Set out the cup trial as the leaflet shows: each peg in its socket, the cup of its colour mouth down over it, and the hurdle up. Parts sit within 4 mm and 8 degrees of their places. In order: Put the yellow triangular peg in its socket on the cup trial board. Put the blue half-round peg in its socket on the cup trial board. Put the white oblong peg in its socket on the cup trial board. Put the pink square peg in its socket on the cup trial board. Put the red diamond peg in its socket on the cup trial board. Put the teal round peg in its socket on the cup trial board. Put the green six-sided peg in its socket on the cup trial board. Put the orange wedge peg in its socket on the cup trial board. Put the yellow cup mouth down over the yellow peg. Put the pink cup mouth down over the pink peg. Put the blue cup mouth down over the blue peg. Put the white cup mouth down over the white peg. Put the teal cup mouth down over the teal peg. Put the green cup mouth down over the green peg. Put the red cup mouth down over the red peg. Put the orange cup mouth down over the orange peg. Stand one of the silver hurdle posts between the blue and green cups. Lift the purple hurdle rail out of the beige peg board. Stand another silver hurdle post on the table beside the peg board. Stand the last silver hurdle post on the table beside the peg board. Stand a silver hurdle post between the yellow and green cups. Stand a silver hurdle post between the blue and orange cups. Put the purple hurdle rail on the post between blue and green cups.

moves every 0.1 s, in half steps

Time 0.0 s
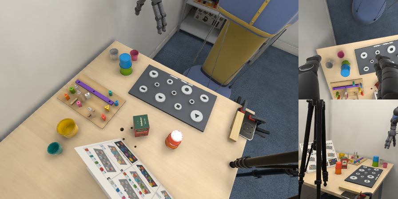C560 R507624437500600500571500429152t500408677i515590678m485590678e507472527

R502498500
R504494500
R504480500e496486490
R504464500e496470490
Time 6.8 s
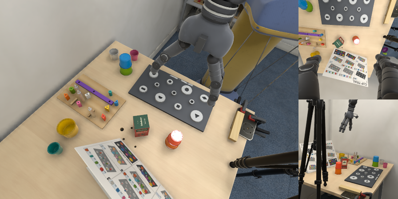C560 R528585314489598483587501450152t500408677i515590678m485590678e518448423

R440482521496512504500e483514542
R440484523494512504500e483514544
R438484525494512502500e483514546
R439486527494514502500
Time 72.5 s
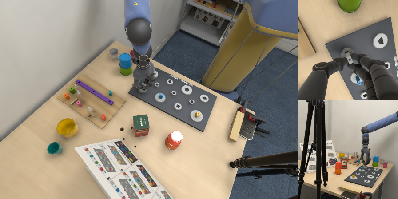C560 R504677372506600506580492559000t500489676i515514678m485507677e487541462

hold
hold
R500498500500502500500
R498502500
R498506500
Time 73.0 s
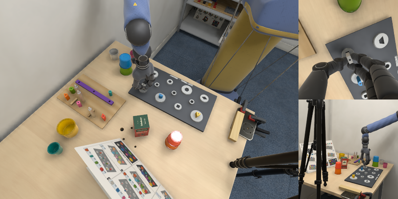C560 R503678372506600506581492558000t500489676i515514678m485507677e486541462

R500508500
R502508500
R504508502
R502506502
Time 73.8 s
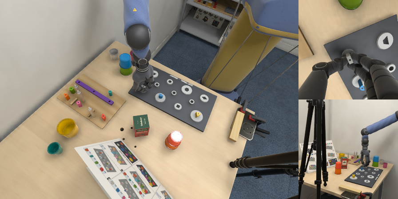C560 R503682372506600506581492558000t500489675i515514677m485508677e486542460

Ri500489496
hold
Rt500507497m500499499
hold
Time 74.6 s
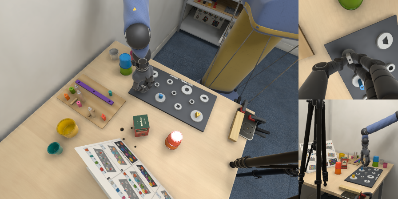C560 R503681372506600506581492558000t500489676i515515678m485508678e486542460

R502496502t500498500i500502500m500502500
Rt500497500i500503500m500504500
Rt500496500i500504500m500505500
Rt500492500i500507500m500510500
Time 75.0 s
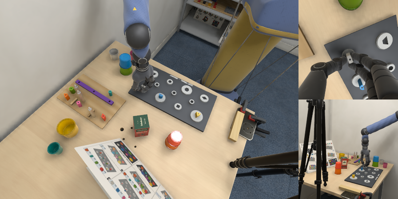C560 R503681372506600506581492558008t500485676i515519678m485512678e486542460

Ri500504500
Ri500500501
Ri500498500
hold
hold
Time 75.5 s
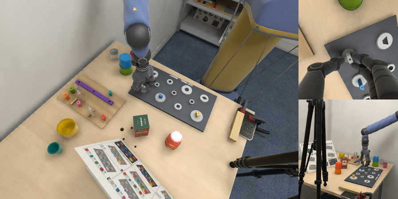C560 R503681372506600506581492558019t500479676i515521678m485519678e486542460

R502484500m500501500
R498468500500502500500t500495500i500504500m500505500
R478446494500510500500
R452432485500518500500
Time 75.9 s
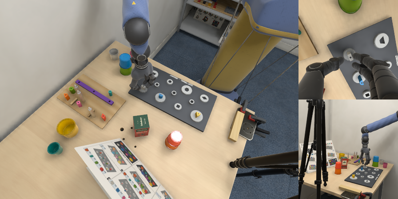C560 R501675371506600505583492555025t500475676i515523678m485523678e487541463

R419440474502526500500
R395456466502532500500
R385468464500536502500
R385472464500538502500
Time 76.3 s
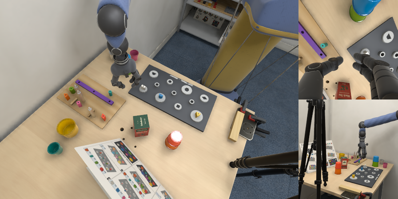C560 R479665364508600504593491535028t500474676i515524678m485524678e486540461

R385472464500538502500
R387474466500538504500
R385472464500538504500
R385472464500536504500e497500430
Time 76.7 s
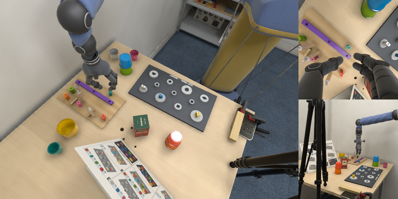C560 R453659356509600501599491506028t500474676i515524678m485524678e485541450

R393476468500534504500e499498424
R397476468500534506500
R409482472500530506500
R417490474500526504500
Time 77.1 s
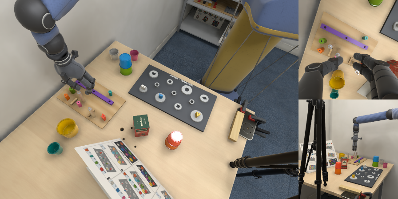C560 R430655349508600499598492481028t500474676i515524678m485524678e485541435

R434502479500522504500
R454514487500516504500
R476514494500508504500
R494510498
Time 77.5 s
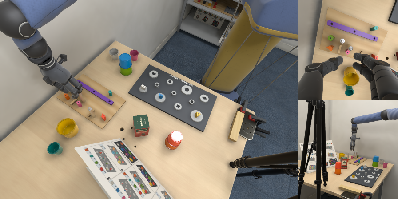C560 R418658346508600498595492468028t500474676i515524678m485524678e487543422

R502504502
R504500502
hold
hold
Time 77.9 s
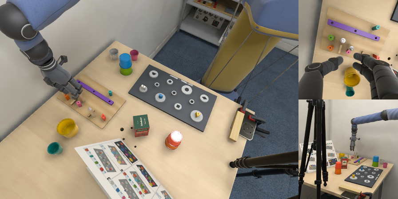C560 R418659345507600498595493469028t500474676i515524678m485524678e487543422

hold
hold
hold
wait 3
R504508502
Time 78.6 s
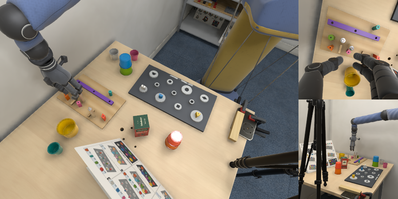C560 R418659345507600498595493469028t500474676i515524678m485524678e487543422

R504520502
R504524502
R504522502
R504522504
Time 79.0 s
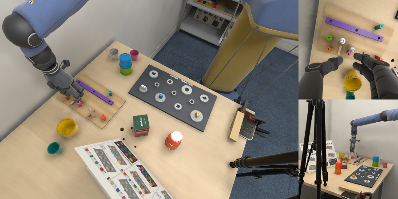C560 R418666345507600499595493469028t500474676i515524678m485524678e487546421

R502522502
R502524502500502502500
R504524504
R504522504
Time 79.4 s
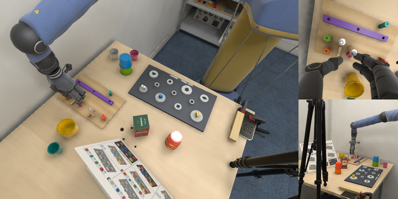C560 R418672346506600499594494468028t500474676i515524678m485524678e487548419

R504522502498500500500
R504522500
R504524502t500503500i500496500m500496500
R504524502t500511500i500489500m500489500
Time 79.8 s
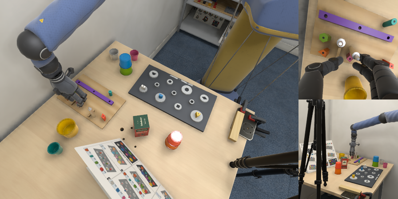C560 R418678346507600498594493468025t500475676i515523678m485523678e488551418

R504522502t500502500i500499500m500500501e507516470
R504518504t500503499i500497499m500497499
R504510502t500502500i500496500m500497500
R504504504i500495500m500495500
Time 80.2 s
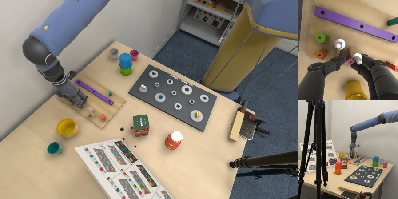C560 R418682346507600498594493468014t500481676i515517678m485518678e489553416

Rt500503501i500496500m500496500
R502496502i500499500m500499500
Rt500503499i500497499m500497499
Rt500507497i500494498m500494498
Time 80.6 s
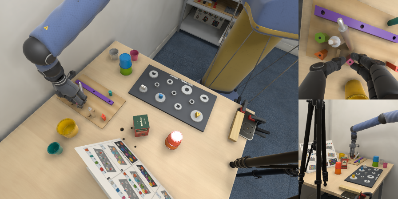C560 R418683346507600498594493468010t500483677i515515678m485516678e489553416

Rt500509496i500492497m500492497
hold
Rt500509496i500493497m500492497
R504486502i500493498
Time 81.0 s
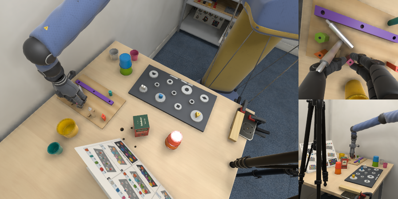C560 R418682346507600498594493468007t500484676i515513677m485514678e489553416

R504470502
R504442502
R504404502
R512388502
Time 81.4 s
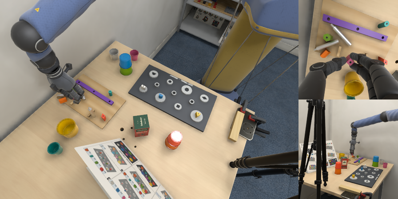C560 R419667345506600497594494468007t500484676i515513678m485514678e487547421

R526394503502498498500
R550422501502494498500
R576462501502490498500
R598492502502488498500
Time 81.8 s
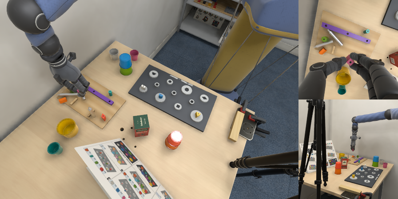C560 R431654346506600499596494473007t500484676i515513678m485514678e486541433

R614506502500486498500
R622512504500484498500
R626514504502484498500
R632516501502484496500e498498516
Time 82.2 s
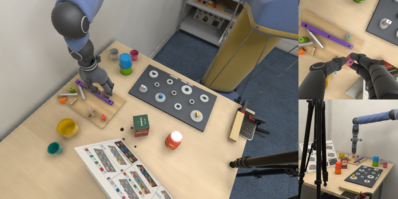C560 R458657346505600500599495485007t500484675i515513678m485514678e485541444

R634518501500484496500e500498514
R632516503500484496500e500502510
R630516505500482496500
R634516503500482496500
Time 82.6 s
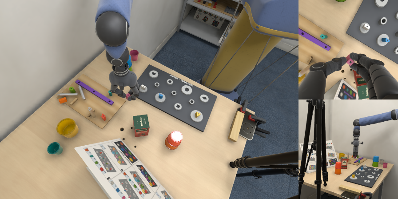C560 R486661346506600501600494497007t500484675i515513678m485514678e485541448

R632516501502484498500
R632518501502484498500
R634516501500484496500
R632516503500484496500e499504464
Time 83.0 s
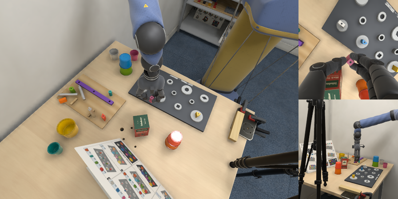C560 R515665346506600502599494509007t500484675i515513678m485514678e485543443

R632516503500482498500
R628518501500484498500
R622524504502486498500
R604528504502486498500
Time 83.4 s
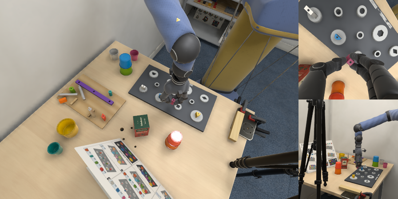C560 R542671347505600503597494522007t500484675i515513678m485514678e486545431

R574532503500490498500
R542528503
R518516504500498498500
R504508502
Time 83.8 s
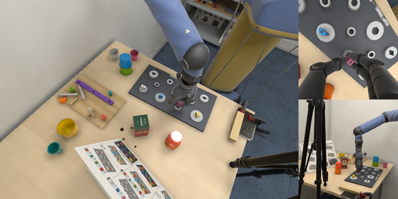C560 R550676347506600504597493525007t500484675i515513678m485514678e487549424

R502504500
hold
R502500502
hold
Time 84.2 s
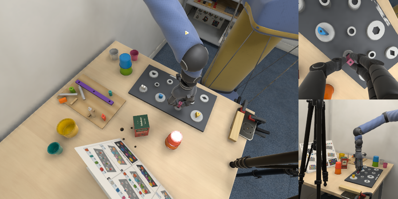C560 R550677347506600504597493525007t500484675i515512678m485514678e487549423

hold
hold
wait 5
R502498502
R498502504498502496500
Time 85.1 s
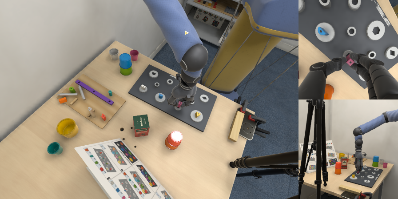C560 R550677347507600504597493525007t500484675i515513678m485514678e487549423

R498506504496502494500
R500506504
R502508504
R502508502
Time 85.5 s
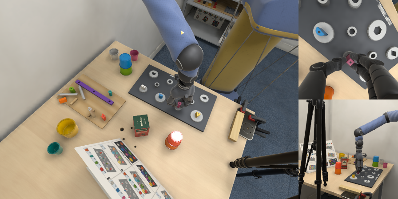C560 R550680347509600502597491524007t500484675i515513678m485514678e487550426

R502508500
R502508500e500500498
R502508502e500496496
R502506502
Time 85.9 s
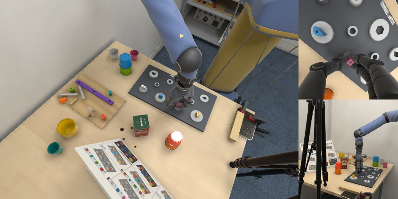C560 R550682347509600502597491524007t500484675i515513678m485514678e487549425

R502496502
hold
hold
hold
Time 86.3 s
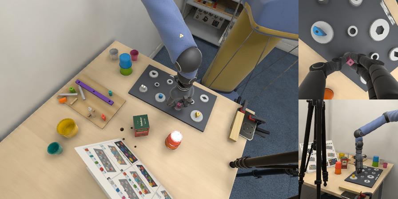C560 R550682347509600502597491524007t500484675i515513678m485514678e487549425

hold
hold
R502496500t500506498i500495498m500495498
R502494500t500502499i500498499m500498499
Rt500499500i500501500m500501500
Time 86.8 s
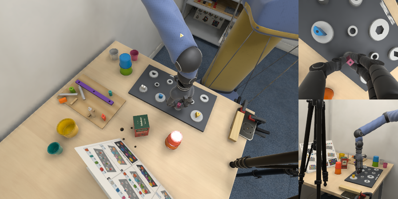C560 R550681347509600502597491524008t500483676i515513678m485515678e487549425

Rt500498500i500502500m500502500
Rt500497500i500504500m500503500
Rt500496500i500505500m500505500
Rt500493500i500509500m500507500
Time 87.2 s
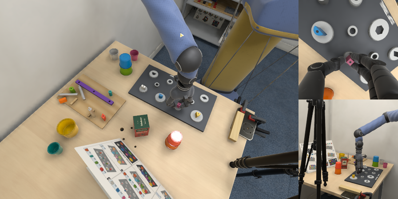C560 R550681347509600502597491524017t500479676i515518678m485519678e487549425

Rt500496501i500506500m500505500
Ri500504500
hold
Rt500499500
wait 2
R502484502i500501500m500501500
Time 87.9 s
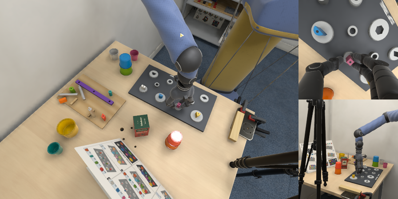C560 R550681347509600502597491524025t500475676i515523678m485523678e487549425

R496468500
R470448495500498500500
R440438487
R410448480500496502500
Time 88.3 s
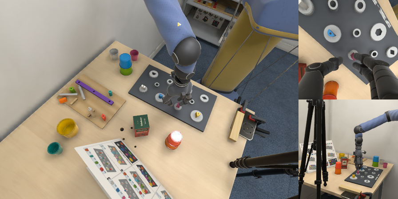C560 R542672346509600502596491525026t500475676i515524678m485524678e486546431

R388464476500494502500
R379476474
R377480474500496502500
R375478472500494504500
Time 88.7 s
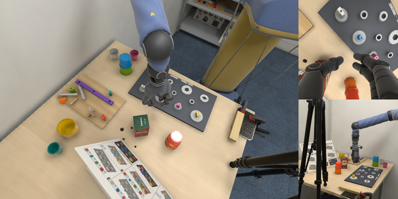C560 R516666340509600502595491529026t500475676i515524678m485524678e485543437

R377478474500494504500e500490492
R379480474500494504500e502490484
R377480474e502496476
R379480474500496504500e501500466
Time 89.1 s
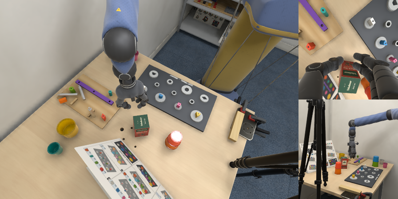C560 R488662334509600503594491533026t500475676i515524678m485524678e485542434

R377480472498494504500e501500458
R379484472498494504500
R390492476500496504500
R418506484500496506500
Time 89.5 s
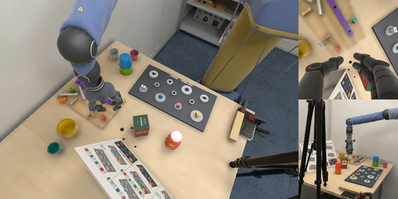C560 R461659328509600503593491536026t500475676i515524678m485524678e486542425

R446516489
R472516495
R492512498
R502506502
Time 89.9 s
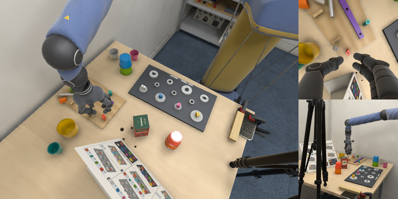C560 R453663327507600503592492538026t500475676i515524678m485524678e487543420

R504502502
hold
hold
hold
hold
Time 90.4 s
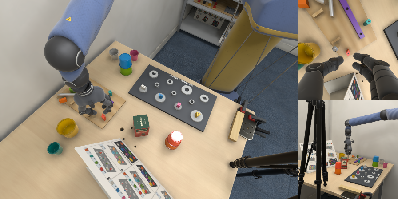C560 R453664327506600503592493538026t500475676i515524678m485524678e487543420

R502496502
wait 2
R502508502
R502520502500502500500
R504526502
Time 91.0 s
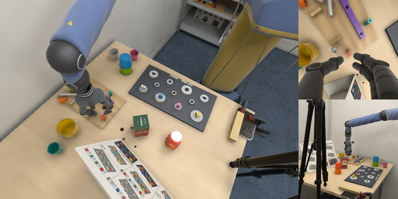C560 R453668327506600503593493537026t500475676i515524678m485524678e487544419

R502524502500502500500
R502524504500504500500
R502526504
R504526502498502500500
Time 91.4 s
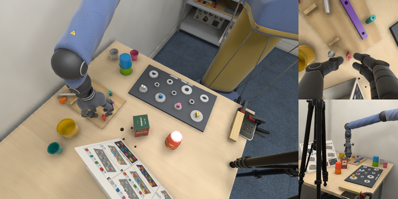C560 R453674327507600503593493535026t500475676i515524678m485524678e488547418

R504526502498502500500t500504500i500496500m500496500e504510484
R502524502t500511500i500489500m500489500
R502522500t500503499i500497499m500498499
R502520504t500502500i500497500m500498500
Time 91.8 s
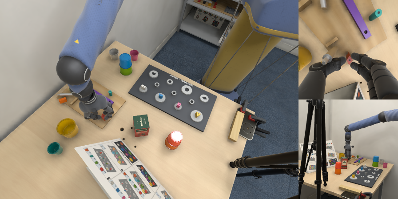C560 R453681327507600502594493534014t500481676i515518678m485518677e488548416

R502514504500502502500t500501500i500499500m500499500
R502506502t500506499i500495499m500495499
R504498502500500500500t500502500i500497500m500498500
Ri500499500m500501500
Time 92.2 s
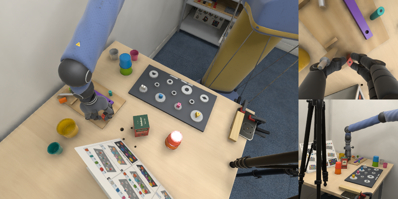C560 R453682327507600503594493534010t500483676i515516678m485516678e488549415

R502496502t500503499i500498499m500498499
Rt500507497i500495498m500495498
Rt500509496i500493497m500493498
R502494500
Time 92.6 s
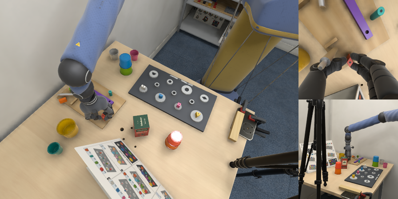C560 R453683327507600503594493534007t500485675i515514677m485515677e488549415

R502486496m500493498
R502478490i500494498
R504474492
R508468500
